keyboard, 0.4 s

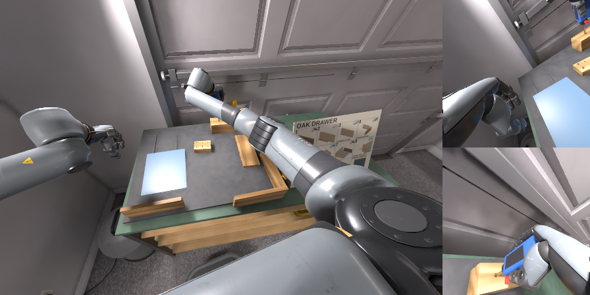R -35 432 695, 13 99 11, 39 -15 91, 35, tips 8 20 122, 25 68 125, 6 75 125, -14 65 120. L -364 396 337, 0 100 1, 32 1 -95, 30, tips 17 -24 123, 26 -70 125, 6 -70 124, -15 -70 121. Base. Camera 635, 0 75 66, 100 0 0

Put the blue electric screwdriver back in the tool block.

R> d4 w4 k2 j3 x15
